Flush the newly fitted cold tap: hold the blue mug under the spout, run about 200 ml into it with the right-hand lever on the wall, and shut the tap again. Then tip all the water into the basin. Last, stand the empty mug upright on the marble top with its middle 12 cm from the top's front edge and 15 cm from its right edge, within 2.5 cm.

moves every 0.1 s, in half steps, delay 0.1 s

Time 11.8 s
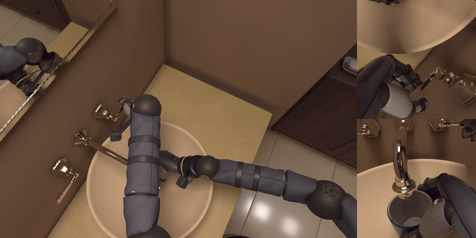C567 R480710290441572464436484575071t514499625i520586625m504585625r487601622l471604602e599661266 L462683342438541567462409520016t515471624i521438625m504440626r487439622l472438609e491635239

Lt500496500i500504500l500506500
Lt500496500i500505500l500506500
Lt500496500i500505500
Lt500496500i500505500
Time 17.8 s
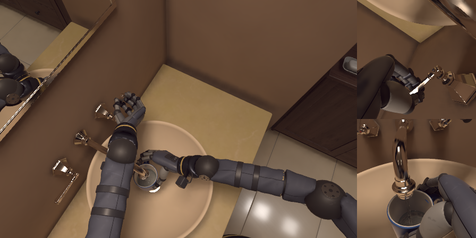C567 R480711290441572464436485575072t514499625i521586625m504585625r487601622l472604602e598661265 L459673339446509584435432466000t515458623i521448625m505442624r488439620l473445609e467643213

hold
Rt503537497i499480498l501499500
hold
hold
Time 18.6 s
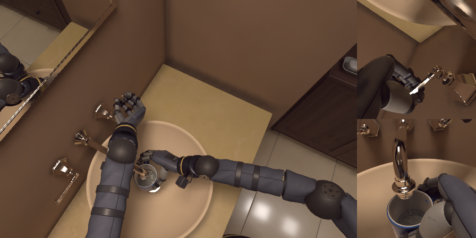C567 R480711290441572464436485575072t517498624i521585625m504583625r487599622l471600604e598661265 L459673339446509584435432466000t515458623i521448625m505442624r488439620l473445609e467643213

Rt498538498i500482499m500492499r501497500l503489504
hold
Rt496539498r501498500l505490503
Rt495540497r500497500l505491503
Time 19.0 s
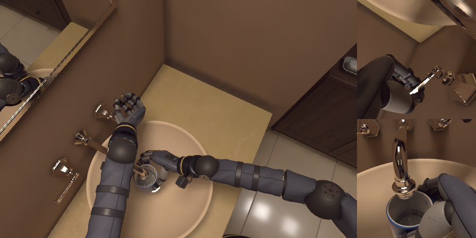C567 R480711290441572464436485575072t518497624i520584626m504582626r488596622l471598605e598661265 L459673339446509584435432466000t515458623i521448625m505442624r488439620l473445609e467643213

hold
hold
Rt497539497i500484498
hold
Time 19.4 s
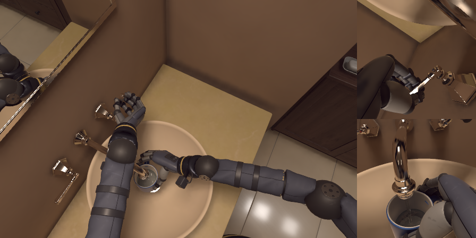C567 R480711290441572464436485575072t516496624i520584626m504582626r488595622l472599605e598661265 L459673339446509584435432466000t516458623i521448625m505442624r488439620l473445609e467643213

Lt503474488m500505498
hold
Rt497540498r500497500l504491503
hold
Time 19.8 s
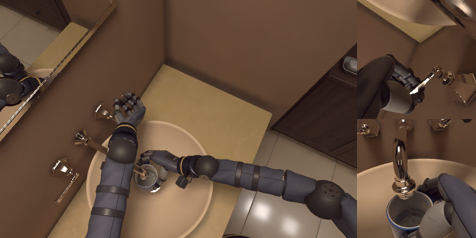C567 R480711290441572464436485575072t515496624i520584626m504582626r488595622l472599605e598661265 L459673339446509584435432466000t515459623i521448625m505442624r488439620l473445609e467643213

hold
hold
hold
hold
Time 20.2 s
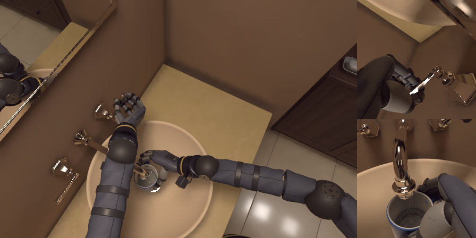C567 R480711290441572464436485575072t515496624i520583625m504582626r488594622l472599605e598661265 L459673339446509584435432466000t515459623i521448625m505442624r488439620l473445609e467643213

hold
hold
Rr499497500l503492503
hold
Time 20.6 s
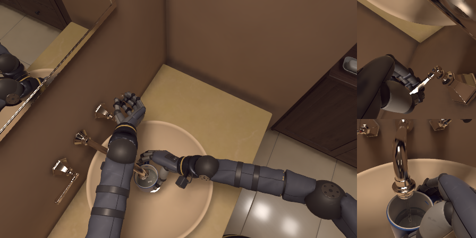C567 R480711290441572464436485575072t514496624i520583625m504582626r488594622l472600605e598661265 L459673339446509584435433466000t515459623i521448625m505442624r488439620l473445609e467643213

hold
Rt498541498r499496500l503502499
Rl503509495
hold
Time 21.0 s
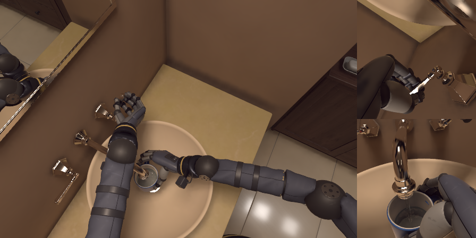C567 R480711290441572464436485575072t513497624i520584625m504583626r488595621l473602603e598661265 L459673339446509584435433466000t515459623i521448625m505442624r488439620l473445609e467643213

Rt500539497r499494501l499499501
hold
hold
Rt502539498i501483499m501491498
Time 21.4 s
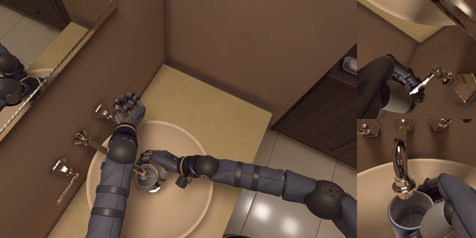C567 R480711290441572464436485575072t512497624i520585625m503583626r488596621l473603603e598661265 L459673339446509584435433466000t515459623i521448625m505442624r488439620l473445609e467643213

hold
L510502499489500506500
L510508503476500514500
L513512506468500517500
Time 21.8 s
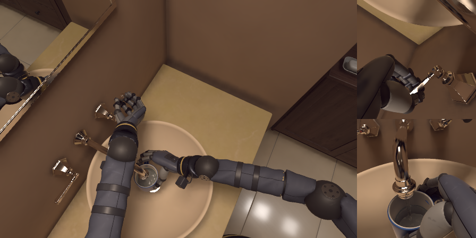C567 R480711290441572464436485575072t513497624i521585626m504583626r488595621l473603603e598661265 L460673339446512583437429469000t516459623i521448625m505443624r488439620l473445609e468642214

L513516506466500517500
L511516505466500517500
Rt502539497i500482498 L510516503466500519500t502474487i499516493
L510516503466500519500
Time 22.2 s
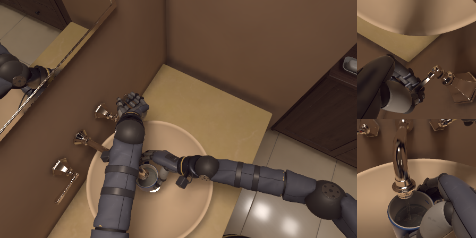C567 R480711290441572464436485575072t513497624i520585626m504583626r488595621l473603603e598661265 L461677341444526578448415491000t515459623i520448625m505443624r488439620l473445609e475637225

L510516501464500517500
L510516501466500517500
L508516499466498519500
L508516499466498519500
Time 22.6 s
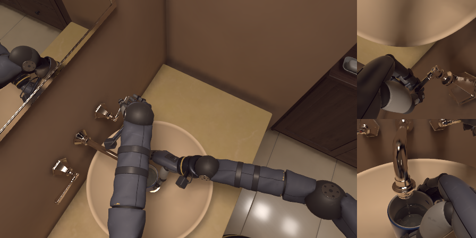C567 R480711290441572464436485575072t514498624i520585625m504584626r487595621l472603603e598661265 L461681342440536572458410510000t515459623i519448625m505443624r488439620l473445609e483635233

L508516497466500519500
L508510497477500511500
hold
Lm500502499
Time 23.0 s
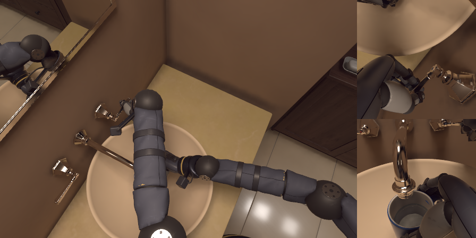C567 R480710290441572464436484575072t514498624i520585625m504584626r487595621l472603603e598661265 L461684342436543564467410527000t515459623i519448625m505444623r488440620l473445609e497634243

L507504495498500500500
Rt502539497 Lm500501499
Lt502477489i500514494r500503499
L508504497500500500500t501490496i500506498r500501500
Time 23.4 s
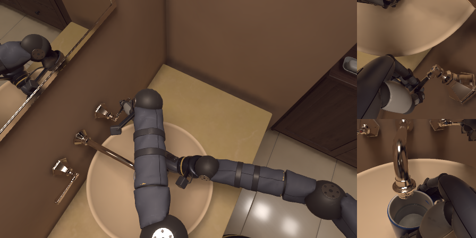C567 R480711290441572464436485575072t514498624i520585625m504584626r487595621l472603603e599661265 L461684342436543564467410528000t515459623i518448625m505444623r488440620l473445609e498634244

L508502497502500500500t500501500i501500500m500499500r500499500
L508500497504500497500t501501500i501498500m500498501r500498500l500498500
L508500497504500497500t500502500i500497500m500496501r500496500l500496500
R512492500502498500500 L506498497506500499500t500502499i500496500m500495500r500495500l500495500
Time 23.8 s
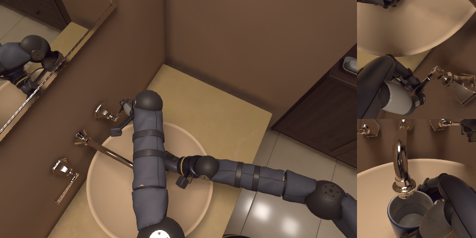C567 R480710290441572464436484575072t515498624i520585625m504584626r487595621l472603603e599661265 L461684341437543564465410526004t515464624i519447625m505442624r488438620l473444609e496634242

R527490502503498495500r499493501l500501500 L504496499506500499500t499509500i501486501m500489501r500489501l500490500
R544488510507498491500e545488534 L502496500504500497500t500520500i501480501m500486501r500484502l501484500
R556484512510496488500e556488539 L502496498504500497500t500528500i501476500m500475501r500477502l499477501
R565478515510494486500t500538498r499494501 L507494491t500520500i501480500m500483501r500482500l499479500
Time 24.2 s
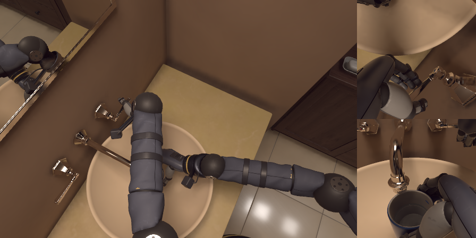C567 R486709291445576466434484573072t515498624i520585625m504584626r487595621l472603603e604659270 L462684341437542566464410523032t515478624i519430626m504430625r488424622l473430610e494634241

R566476513512494484500 L516488484t500510500i501488500m500489500r500492499l500487499
R562470509514492482500 L524480472i501495500r500501499
R558460508517490477500 L531474465l501498499
R548450507519490475500 L534462467l500499500e466474474
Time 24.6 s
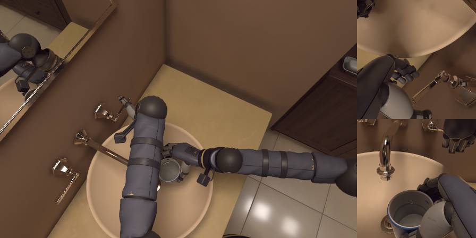C567 R500704295456585472429486569072t515497624i520585625m504583626r487595621l472604603e616654278 L466681338437541566464409522063t515493624i521415625m504415625r488412621l473413609e487633237

R537446505520490473500e510460515 L533450473t500499500e477466483
R525446503522488473500e493440511 L530432486
R516452502522486473500e483428506 L527418494
R506458501523484475500e474438500 L524416501
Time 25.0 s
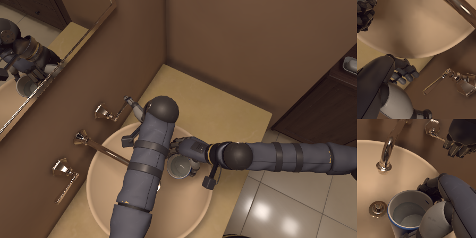C567 R508694296475596484421489561072t515497624i520585625m504583626r487595622l472604603e620642282 L472668333437541566464409522062t515492624i521415625m504414625r488413621l472412609e482627233

R500472498523482477500e469460494 L520426501
R492480499523480479500t499538498r500494501l500499501e468464490 L514444500
R490482499524480481500e466478489 L510460501e506494501
R487482496524480481500e470494488 L506480499e502486500
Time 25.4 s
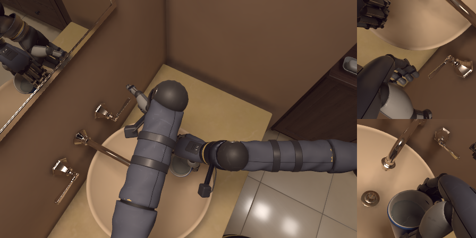C567 R508690297493600499412494548072t515497624i520585625m504583626r487595622l472603603e614632281 L476654333437541566464409523062t515492624i521415625m504414625r488413621l472412609e484620234

R489484495525480480500e468498486
R491488493526480482500t498538498l500498501e472506488
R489484493526480484500
R489488491528480486500 L502498500
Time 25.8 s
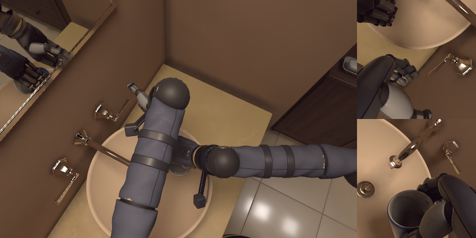C567 R506687297505598517406499534072t515497624i520585625m504583626r487595622l472601604e607631278 L477653333437541566464409523062t515492624i521415625m504414625r488413621l472412609e485618234

R489486491528480486500m501491498r500495501l500498501e479486491
R490488487528480486500e482502490 Le500502502
R492488489529480488500e485498492
R492488487529478488500e487490494
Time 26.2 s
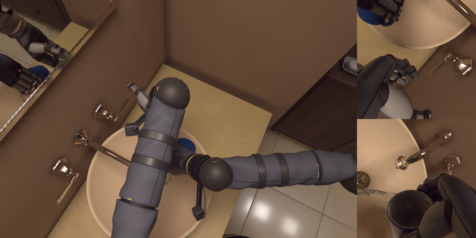C567 R504685296510591541402503517072t516497624i521585625m504583625r487594622l472600605e602630276 L477653333437541566464409523062t515492624i521415625m504414625r488413621l472412609e485619234

R492490487531478490500t496538497e489494495
R494492485531480492500e494506497 Le500500502
R494492485529480492500e495508497
R494492485529480494500e495496497
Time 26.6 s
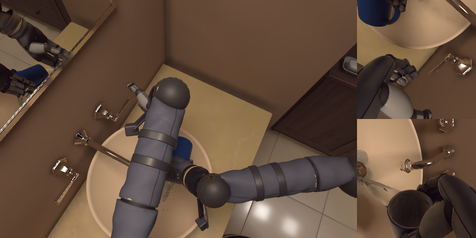C567 R502683294509580559400507505072t516497624i521585625m504583625r487594622l472600605e601630275 L477653333437541566464409523062t515492624i521415625m504414625r488413621l472412609e485619234

R496494484531480494500e498498498 Le500498500
R497494482532480496500e502512502 Le500496500
R499498482530480498500e506514503
R502496484530480498500t495538497l500499500
